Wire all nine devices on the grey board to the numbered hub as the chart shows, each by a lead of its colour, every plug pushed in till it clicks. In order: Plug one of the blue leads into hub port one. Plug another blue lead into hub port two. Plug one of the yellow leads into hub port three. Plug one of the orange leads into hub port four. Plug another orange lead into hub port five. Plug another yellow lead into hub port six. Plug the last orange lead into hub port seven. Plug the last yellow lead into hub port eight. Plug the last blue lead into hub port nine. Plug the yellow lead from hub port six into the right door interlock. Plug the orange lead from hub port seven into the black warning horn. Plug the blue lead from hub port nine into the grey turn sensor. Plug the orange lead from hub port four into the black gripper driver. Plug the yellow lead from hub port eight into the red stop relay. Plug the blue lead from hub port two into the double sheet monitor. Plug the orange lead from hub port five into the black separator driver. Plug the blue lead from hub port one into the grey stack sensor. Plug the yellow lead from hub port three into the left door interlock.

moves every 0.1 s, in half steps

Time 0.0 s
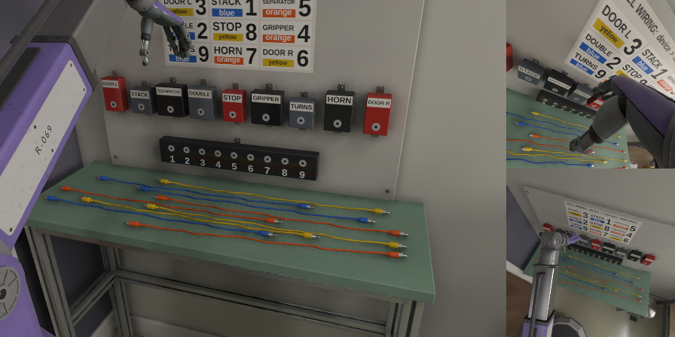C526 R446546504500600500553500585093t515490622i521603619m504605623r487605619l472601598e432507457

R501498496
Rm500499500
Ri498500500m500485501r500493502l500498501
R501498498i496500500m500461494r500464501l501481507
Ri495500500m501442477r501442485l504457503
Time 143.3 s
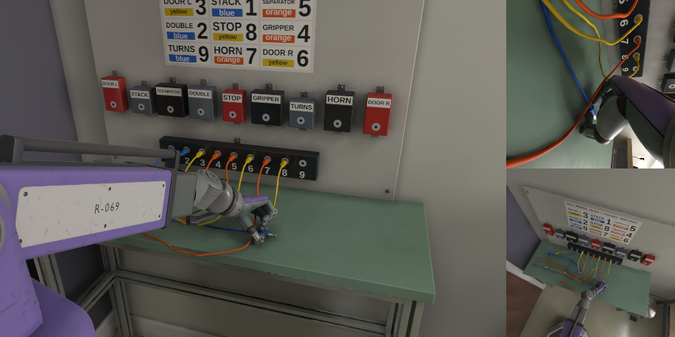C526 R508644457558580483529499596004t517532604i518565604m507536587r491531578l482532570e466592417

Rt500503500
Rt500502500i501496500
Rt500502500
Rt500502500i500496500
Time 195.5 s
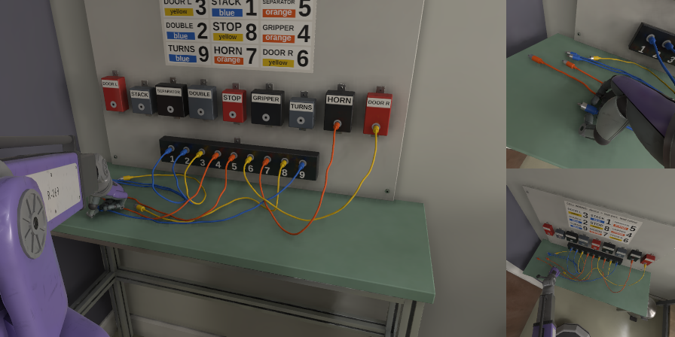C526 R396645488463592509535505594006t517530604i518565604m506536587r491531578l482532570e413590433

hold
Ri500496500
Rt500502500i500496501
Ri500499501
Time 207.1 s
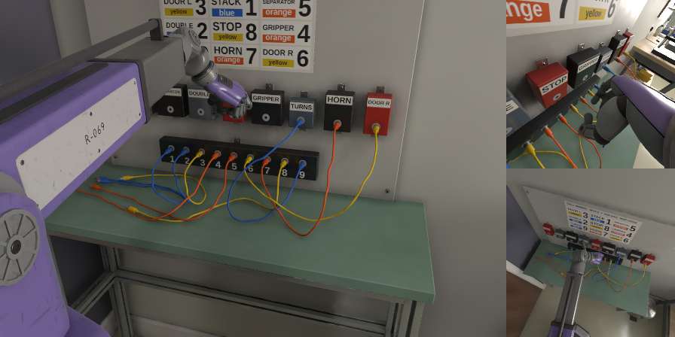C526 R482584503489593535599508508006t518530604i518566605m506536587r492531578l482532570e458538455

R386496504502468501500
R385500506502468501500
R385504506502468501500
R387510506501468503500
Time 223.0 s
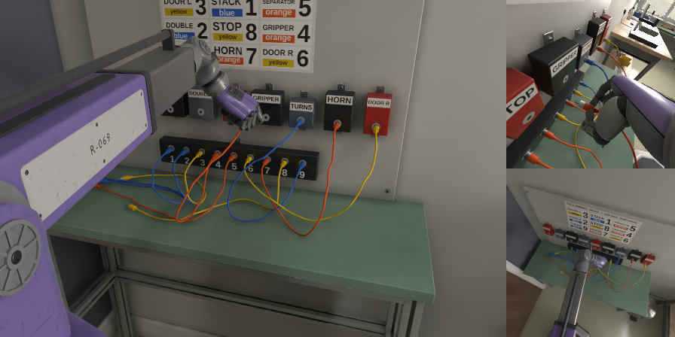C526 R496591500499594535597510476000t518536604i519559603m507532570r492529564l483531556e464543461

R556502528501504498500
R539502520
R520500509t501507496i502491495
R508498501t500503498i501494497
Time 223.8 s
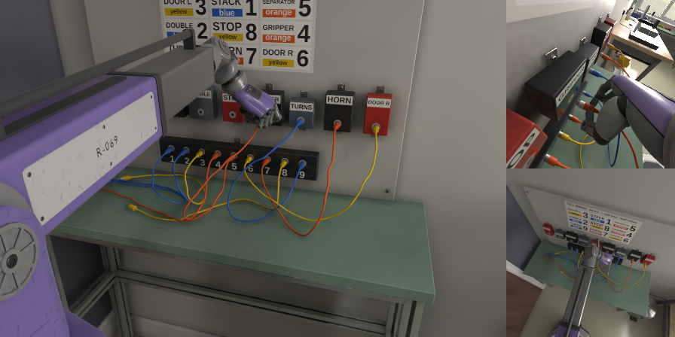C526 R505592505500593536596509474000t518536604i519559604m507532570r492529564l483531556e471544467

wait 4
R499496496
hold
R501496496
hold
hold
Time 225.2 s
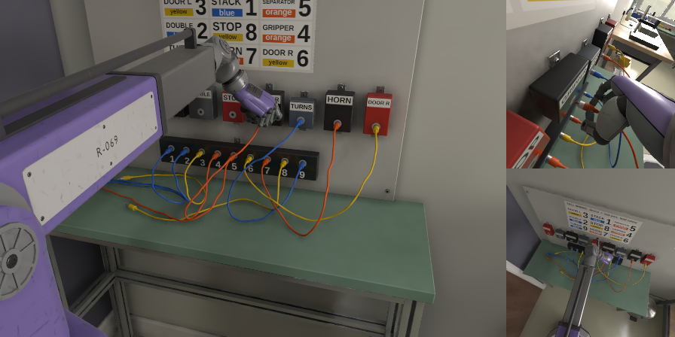C526 R506591507500593536596509474000t517536604i520559604m507532570r492529564l483531556e472544468

R506498508m500500499
R504498508
hold
Rt501507496i501491495
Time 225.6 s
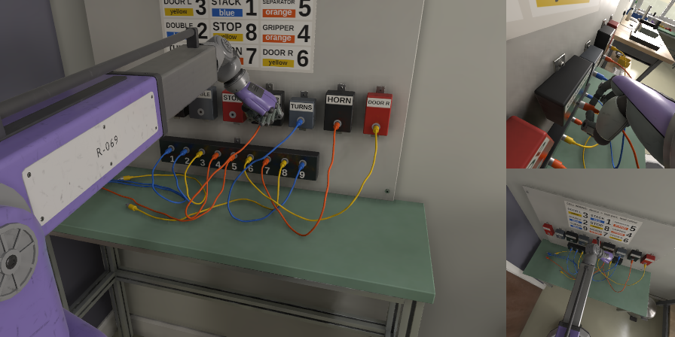C526 R506591508501593536596509474000t517536604i520559604m507532570r492529564l483531556e473544470

R502498501t501508495i501490494
Rt501510494i501488492
R500498500500500500500t502511493i501487491
Rt502513492i501486490
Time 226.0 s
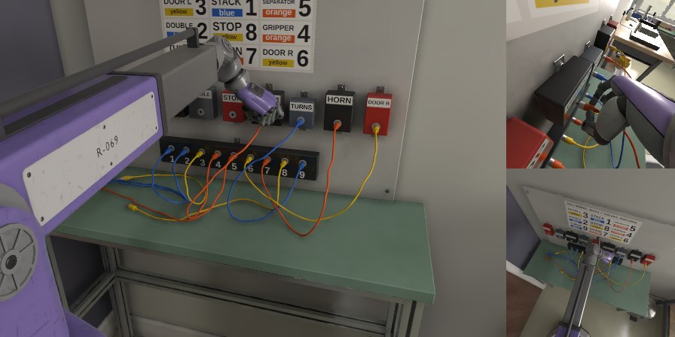C526 R506591508501593536596509474000t517536604i521558603m507532570r492529564l483531556e473544470

Rt502514491
Ri502486491
hold
hold
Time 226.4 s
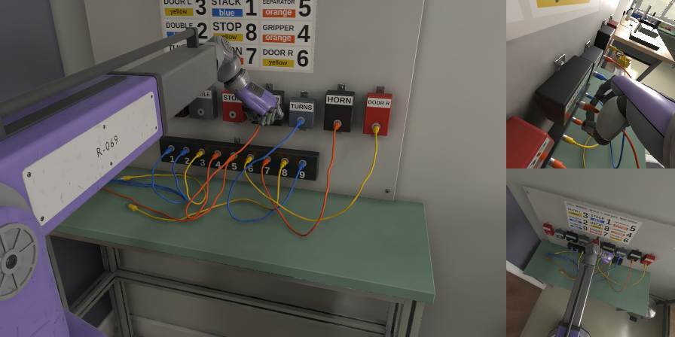C526 R506591508501593536596509474000t517536604i519558603m507532569r492529564l483531556e473544470

R501498504t503517488i503483488
R501498509t503518488i504483488
R502500513
R501500515
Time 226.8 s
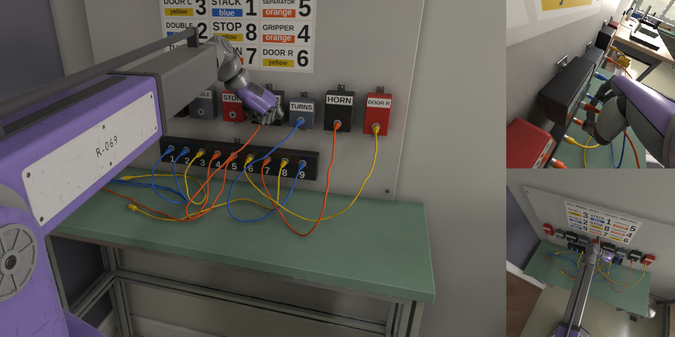C526 R506591509501593536596509474000t516537604i519558603m507532569r492529564l483531556e473544471

R502502518
R502502518
R502502518
hold
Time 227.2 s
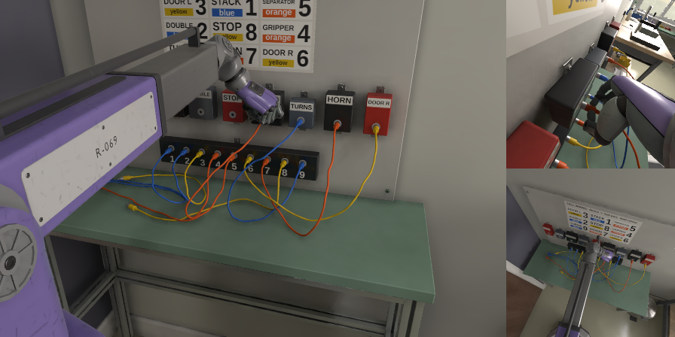C526 R507591511501593536596509474000t515537604i519558602m507532569r492529564l483531556e473544473

hold
hold
R502500501500500500500
hold
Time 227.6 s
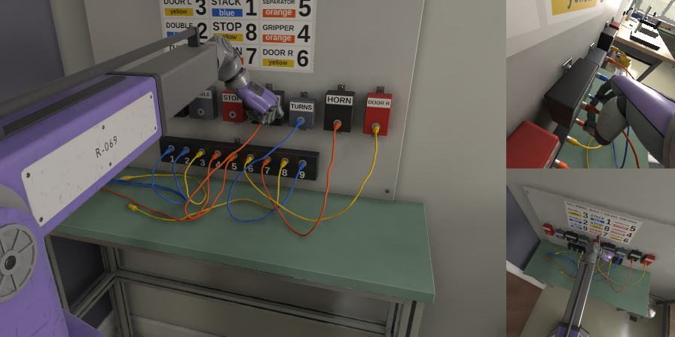C526 R507591511501593536596509474000t515537604i519558602m507532569r492529564l483531556e473544472

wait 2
R501498498500500500500
hold
Rt505518486
hold
R501498498
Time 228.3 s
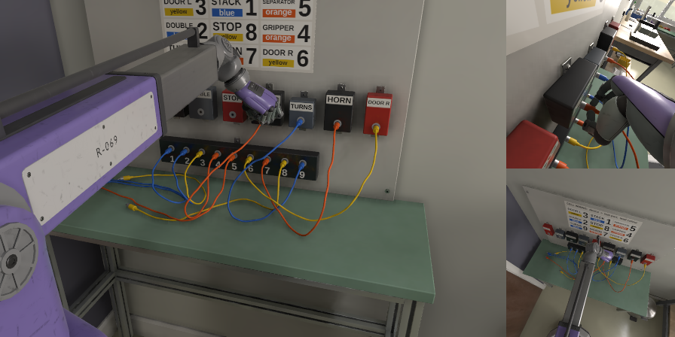C526 R507591511501593536596509473000t516537604i519558602m507532569r492529564l483531556e473544472

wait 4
Rt502511494i502490495r500500499
Rt500501499i500499499r500500499l500500501
Rt500499500i500501500r499500500l499500500
Rr499500500l501500500
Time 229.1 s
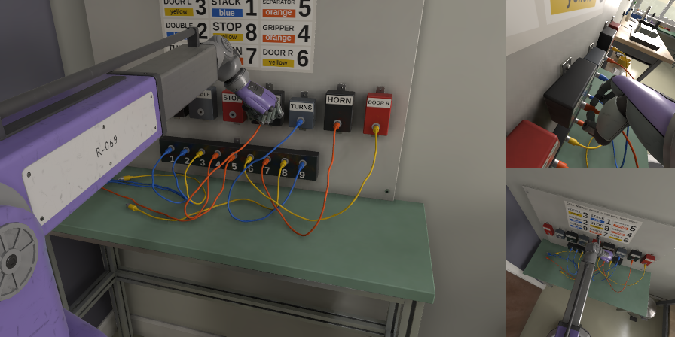C526 R507591511501593536596509473000t515536605i519560603m507532569r492529564l483531556e473544472

Rt501499500r500500499l501500500
Rt501499500i499500500r501500500l501500500
Rt500495499i499504500
Rt501493500i499507501m500500503r500500503l500500502
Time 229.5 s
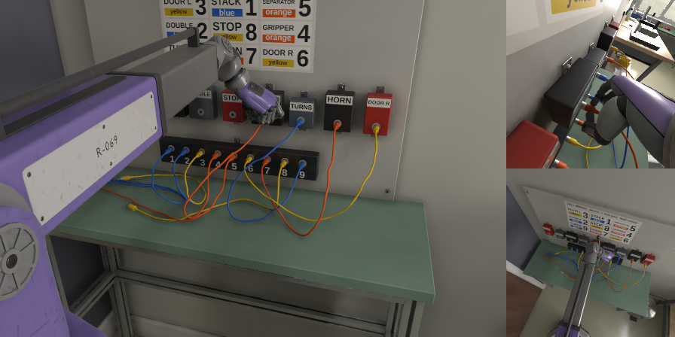C526 R507591511501593536596509473000t516534605i519561603m507532569r493529564l483531556e473544472

Rt502493501i499507502m499502511r499501510l499500507
Rt501498500i499503502m500501508l499500511
R498492493t501501499i500500501m500502508r499502509l500501507
R495482485500498500500m500501503r499502505l500501507
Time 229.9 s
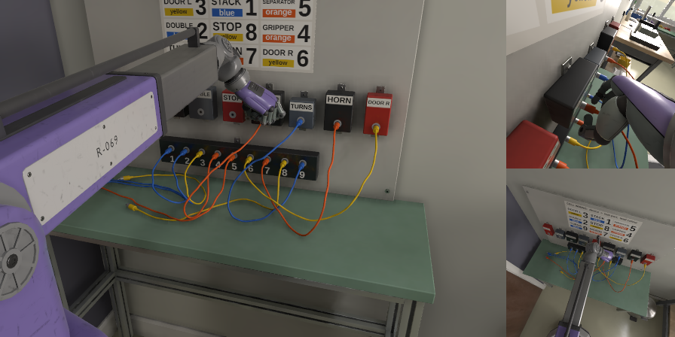C526 R507591510501593536596509473006t517529605i518567605m507533578r492530574l482531565e473544472

R489472471m500501503r500501503l500501505
R485464448m500501503r500501502
R479460429r500500501
R477460417m499501503
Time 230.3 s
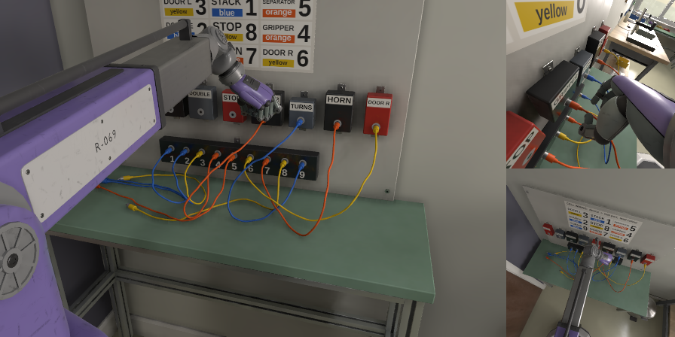C526 R503585501501593536596509474006t518530604i518566605m507535582r491532578l482532570e470538462

R478466420m499501503l500500501
R482474432m500501503
R488482451m500501503
R494490475
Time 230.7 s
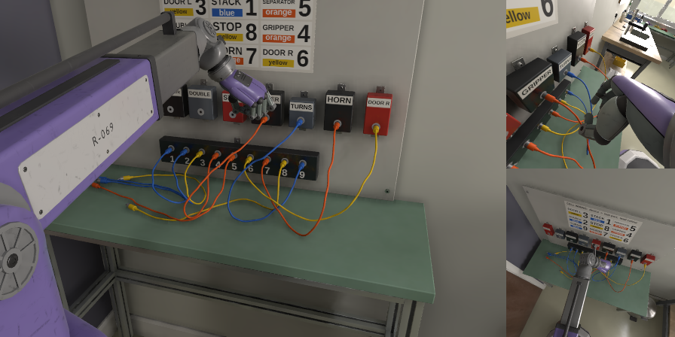C526 R499579488501593536596509474006t518530604i518566605m506536586r491531578l482532570e466534449

hold
hold
hold
hold
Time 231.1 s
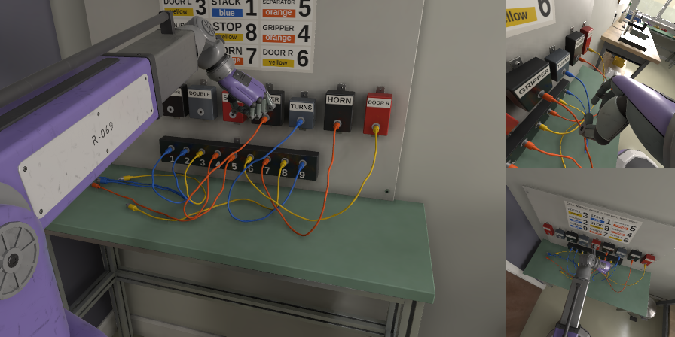C526 R499579487501593536596509474006t518530604i518566605m506536587r491531578l482532570e465534448

B500503500
B500513500
B499528500
B498541500
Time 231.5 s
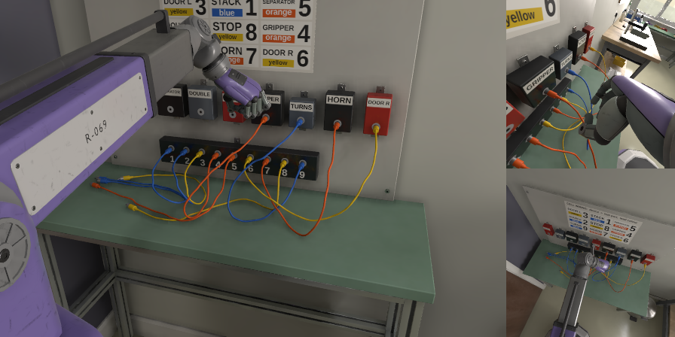C526 R495579490501593536596509474006t518530604i518566605m506536587r491531578l482532570e460534451

B498550501
B498555501
B498555500
B499548500
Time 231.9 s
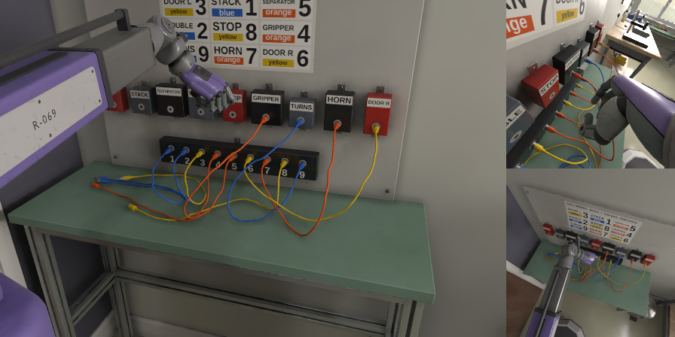C526 R473579502501593536596509474006t518530604i518566605m506536587r491531578l482532570e440534463

B499538501
B499525501
B500511500
hold
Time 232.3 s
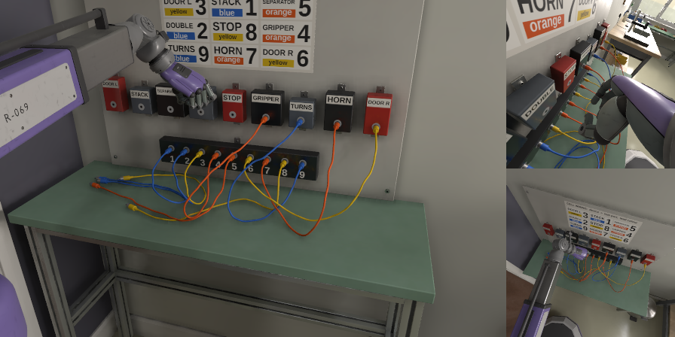C526 R463579507501593536596509474006t518530604i518566605m506536587r491531578l482532570e430533468

hold
hold
R492498497500498500500
R469498493500488500500
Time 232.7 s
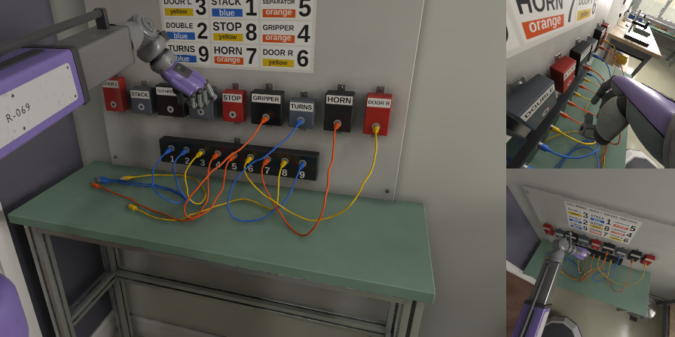C526 R463579507501593536596509475006t518530604i518566605m506536587r491531578l482532570e430534468

R438500490502476501500
R413504488503466499500
R401508486503462499500
R395512484502460501500
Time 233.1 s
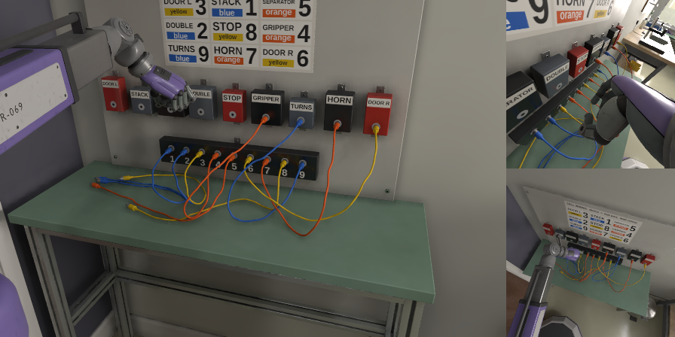C526 R447580506494593536600508496006t518530604i518566605m506536587r491531578l482532570e419535460

R397518484502460501500
R402528484502460501500
R404538483500458500500
R411550483500458500500
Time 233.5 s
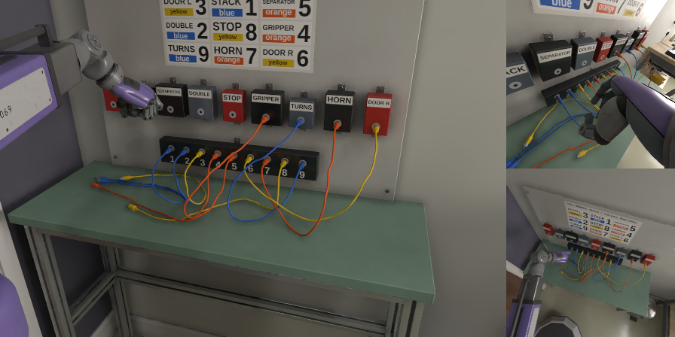C526 R425586503484593533597507525006t518530604i518566605m506536587r491531578l482532570e406540451

R419560484502460501500
R433574487501460503500
R445588489501460503500
R461596490502460501500
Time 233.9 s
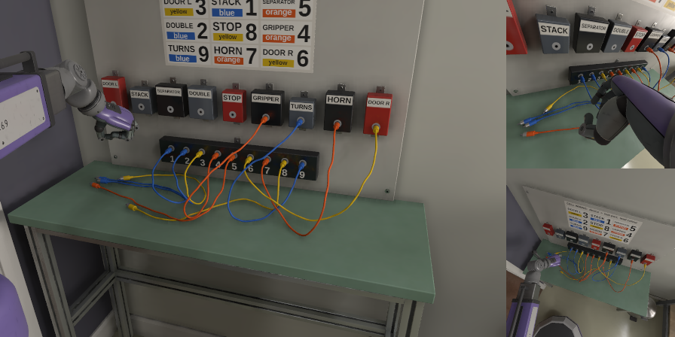C526 R410601500476593528586507551006t518530604i518566605m506536587r491531578l482532570e401553444

R471600492502460501500
R480604495502460501500
R489602496502460501500
R495594496502466501500
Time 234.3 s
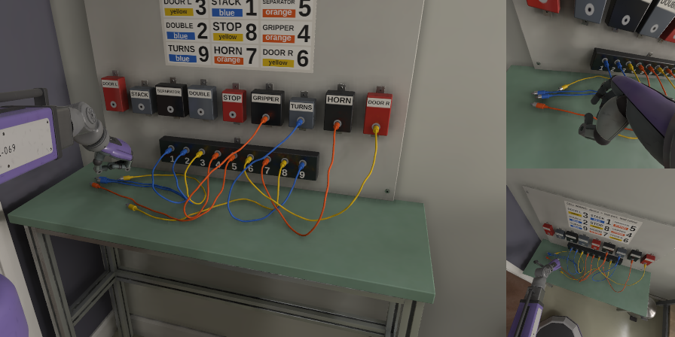C526 R405622499469593521568506574006t518530604i518566605m506536587r491531579l482532570e403570441

R499580497500474500500
R503560499500486500500
R503540499
R503520499
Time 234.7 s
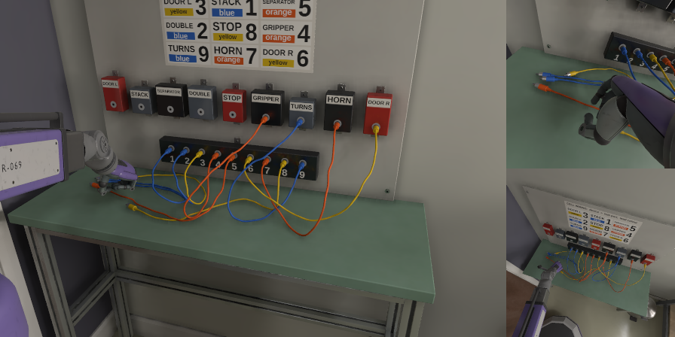C526 R404636499467593517558506581006t518530604i518566605m506536587r491531579l482532570e406582442

hold
R501500498
hold
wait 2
R505514498
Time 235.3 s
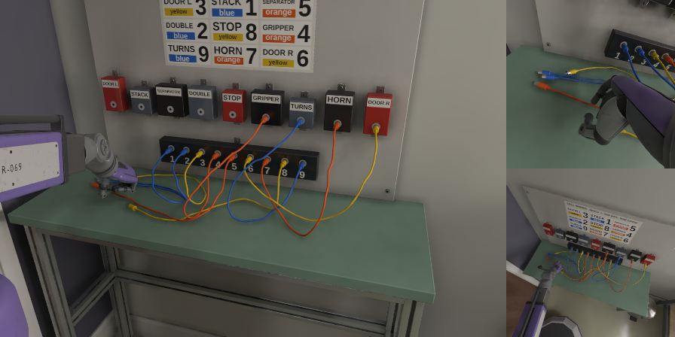C526 R404637499467593517558506581006t518530604i518566605m506536587r491531579l482532570e406582442

R508528494
R514532490
R520526486
R528516480
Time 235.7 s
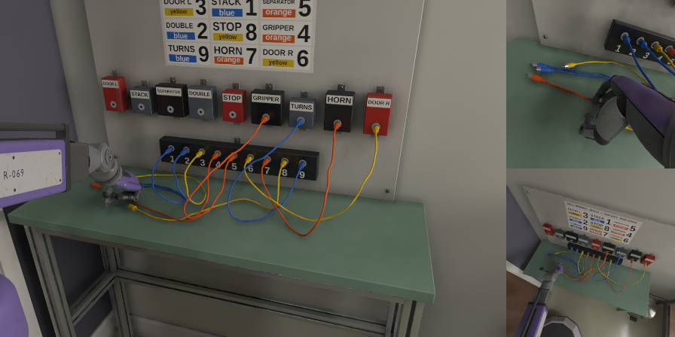C526 R407643497467593517558506581006t518530604i518566605m506536587r491531579l482532570e408587441

R533506478
R535498474499500502500
R535498474
R535500474500500500500
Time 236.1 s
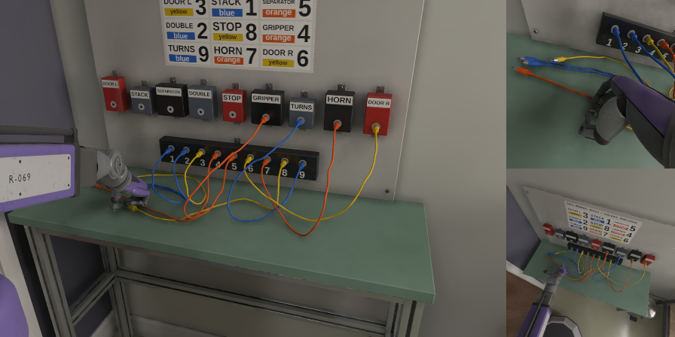C526 R413644493466592517558507581006t518530604i518566605m506536587r491531579l482532570e414588436

R534502476
R526508482
R515512486
R507510492
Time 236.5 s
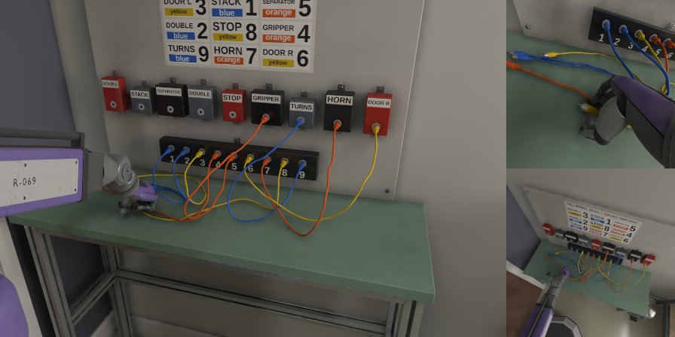C526 R418645489466592518558506581006t518530604i519565604m506536587r491531579l482532570e418589433

R504506495
hold
Ri498501502
hold
R501502496
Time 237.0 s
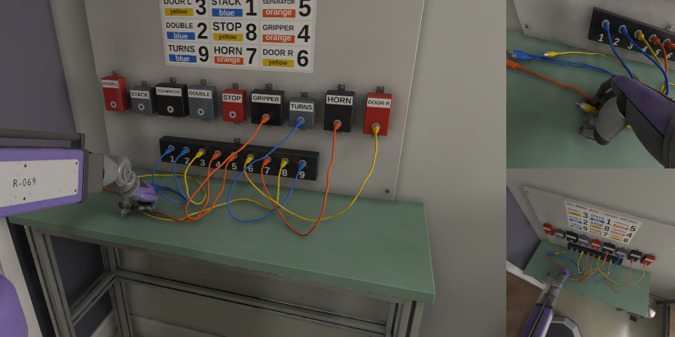C526 R419645489467593518558505581006t518530604i519565604m506536587r491531579l482532570e418589433

R501498496i498502502
R502494494i498502502
R500492494i498502502
R498492493
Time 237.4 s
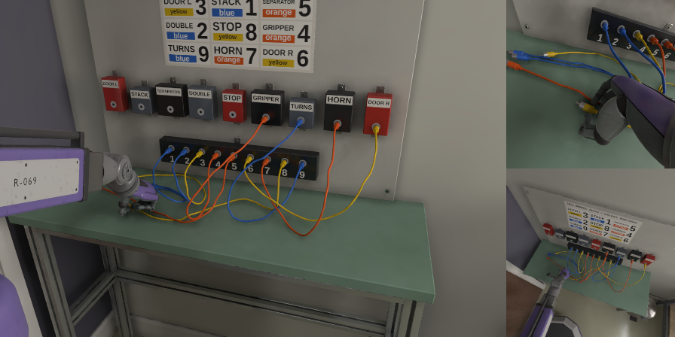C526 R419644488466593517558506581007t518530604i517567606m506536587r491531579l482532570e418588432

R497496490i499500500
R495500490i500499499
R496504492
R498508495
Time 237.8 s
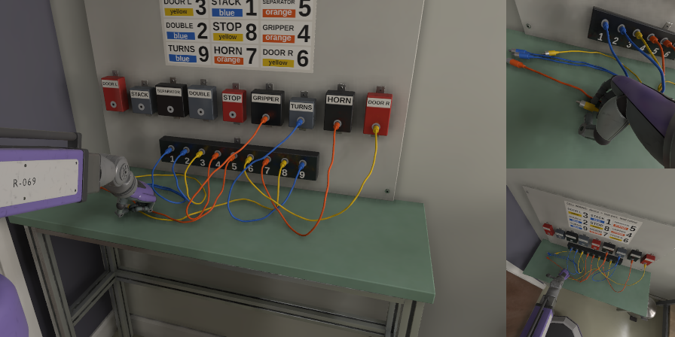C526 R418645487466593517558506581006t518530604i518566606m506536587r491531578l482532570e417588431

R499510496
R499508496
R499508496497500501500
hold
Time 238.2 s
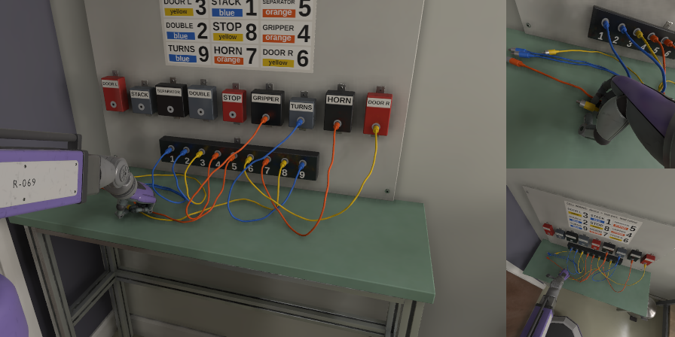C526 R418645487466593517558506581006t518530604i518565604m506536587r491531579l482532570e417589431

hold
Rt500501500i500500501
Rt500505500i500497501
R499506497
Ri500497501
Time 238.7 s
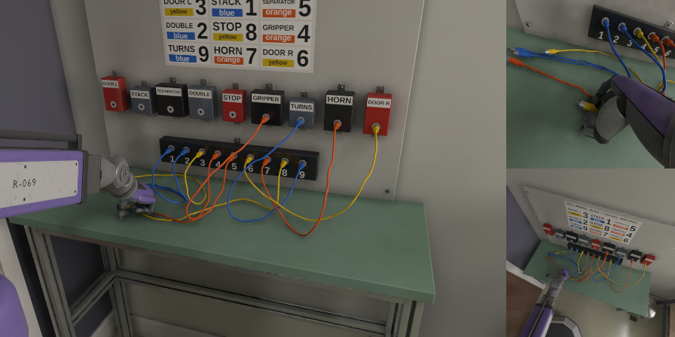C526 R418645487466593517558506581001t518533604i519563603m506536587r491531578l482532570e417589431

Rt500502500i500497501
Ri500497501
Rt500499500i500501501
Rt500503498i500497499m500500499r500499498l501500499
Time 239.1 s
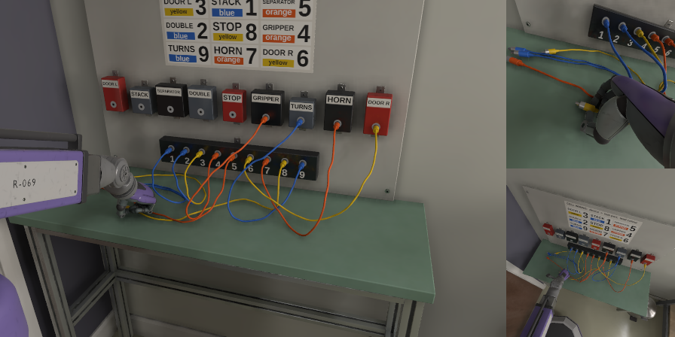C526 R418646487466593517558507581000t518534604i519560603m506536587r491531579l482532570e417589431

Rt500507496i501493497m500498496r500499496l501499497
Rt501510495i502490496l502499496
Rt501510495m500498496r500499496l502499496
Rm500498496r500499496l502500496
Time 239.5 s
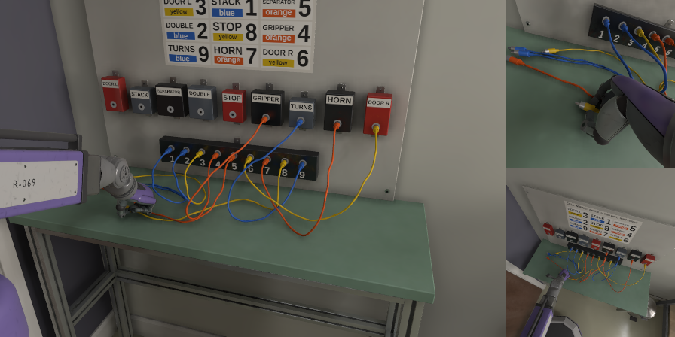C526 R418646487466593517558507581000t518535603i520559603m506534583r491531575l483531566e417589431

Rt501510495i501491495m500498496r500499496l501499496
Rt501510495m500499496r500499496l501499496
Rt501510495m501499496r500499496l500499496
Rm501499496r500499496
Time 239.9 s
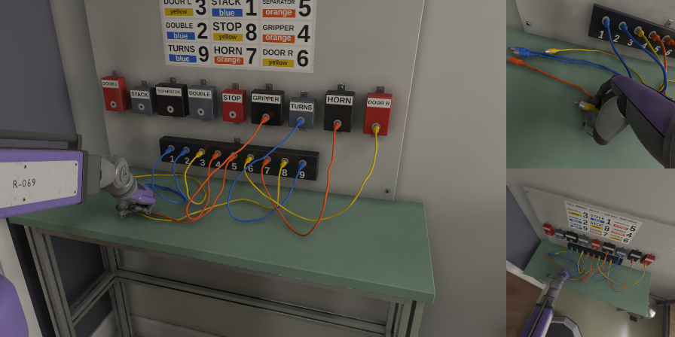C526 R418646486466593517558507581000t518536603i519559603m507532578r492529571l484530561e417589431

R496492501m500499496r500499496
R486474503m500499496r500499496l500501499
R467454509t501509495i502492496m500500497r500500496
R443442516t500506497i501495498m500500497r500500496l500501499
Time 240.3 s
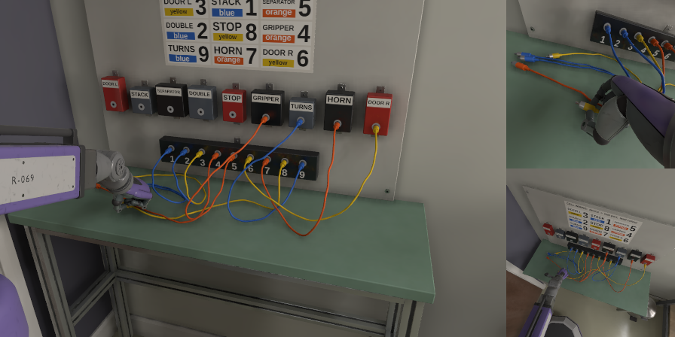C526 R414641488466593516558507581000t518536604i519559603m507531573r492528567l483530558e415585431

R443426518t500505497l500501499
R466406511t500506496i500494497m500501498r500500497
R498394506502508501500t501507496i501492496m500501498
R520394503499522502500t501508495i502491495r500501497
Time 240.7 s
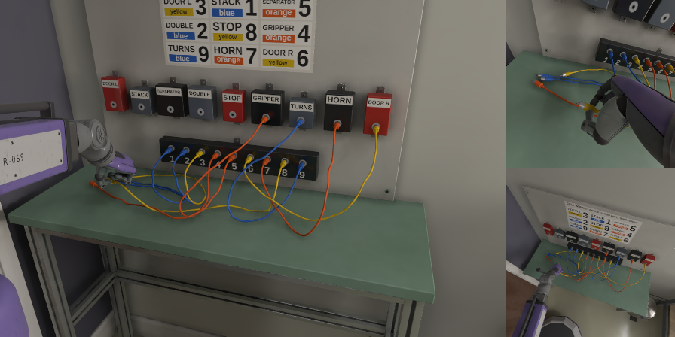C526 R407623491467593517560507580000t518536604i519559604m507532570r492528565l483531556e408571433

R537402503499534502500t501509495i502490495
R552408504500538500500t501511494i502490494
R562416505500540500500
R571424504498540499500
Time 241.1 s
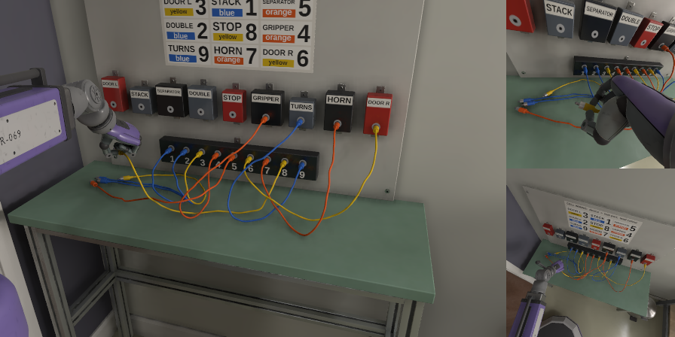C526 R416604492471592525578508562000t517536604i519559603m507532570r492529564l483531556e409555434

R579436505498540499500
R588446508498542499500
R594456510498542499500
R598466512498542499500
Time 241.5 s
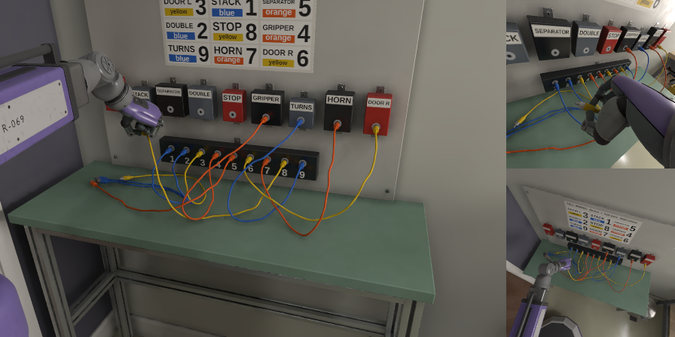C526 R434592494479593531592509537000t517536604i519559603m507532570r492529564l483531556e416545440

R602476513500540500500
R603484514500540500500
R603490516498540499500
R603494522498542499500
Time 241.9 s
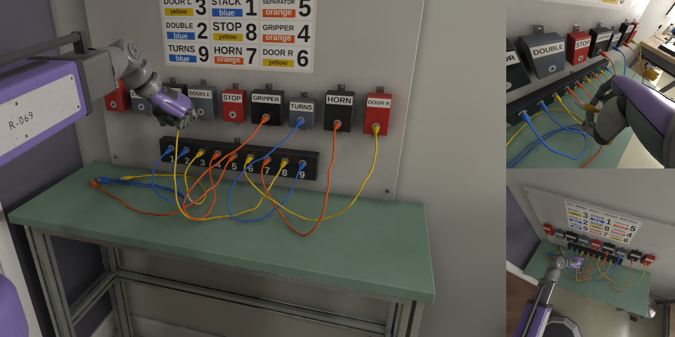C526 R454589497488593535599510510000t517536604i519559603m507532570r492529564l483531556e427542449

R600498529498542499500
R595502536498540499500
R587506542498536499500
R571510545499528497500
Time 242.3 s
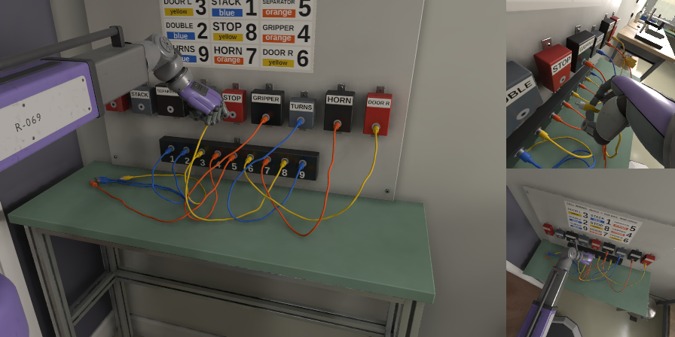C526 R474589504497593536598510482000t517536604i519559603m507532570r492529564l483531556e440542464

R554510540499518497500
R537506532
R522504521t501509495i501492496
Rt501506497i501495498
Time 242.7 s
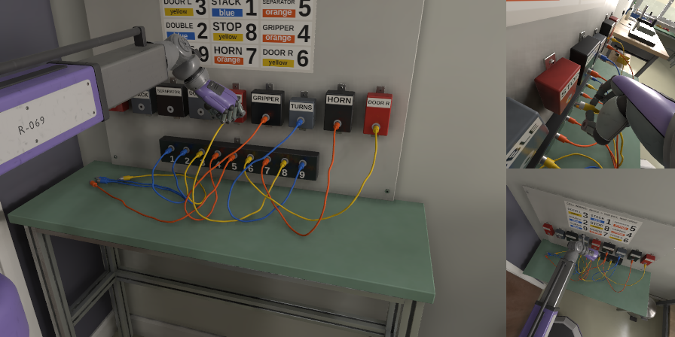C526 R482591512501594535596509474000t517536604i519559603m507532570r492529564l483531556e446543474

Rt501505497
hold
R501498498
Rr500500499
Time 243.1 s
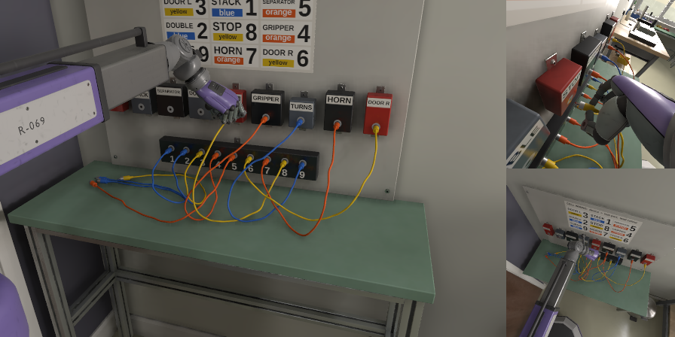C526 R483591512501594535596509474000t518536604i520559604m507532570r492529564l483531556e446544474

hold
hold
R502498501502506501500t501507496i501493495
R502500505502510501500i501492495
